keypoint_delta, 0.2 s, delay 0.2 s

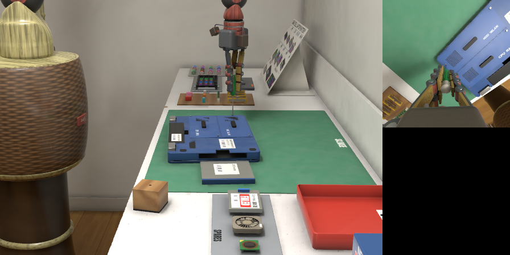R 130 377 1765, 0 100 0, -67 0 -74, 13. Base. Camera 511, 0 28 96, 100 1 0

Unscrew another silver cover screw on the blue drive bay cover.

R502503499472500495526500506
